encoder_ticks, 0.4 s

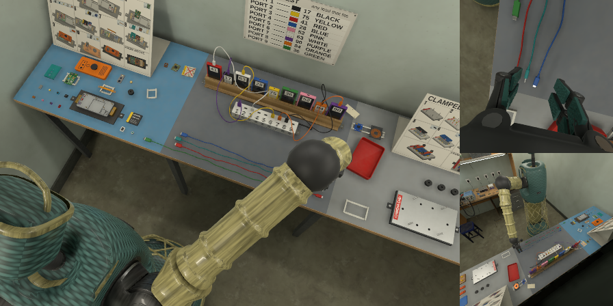R joints 121 19 -9 90 -5 -29 64, 762 -477 882, 0 0 -100, 99 16 0, 62. Torso joints 746. Base. Camera 183 -372 2242, 33 19 -93, 51 -86 0
3425,2265,1951,3072,1991,1714,2779,62,746,0,0,2048

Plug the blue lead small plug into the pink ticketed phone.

3417,2266,1952,3067,1995,1716,2782,22,746,0,0,2048
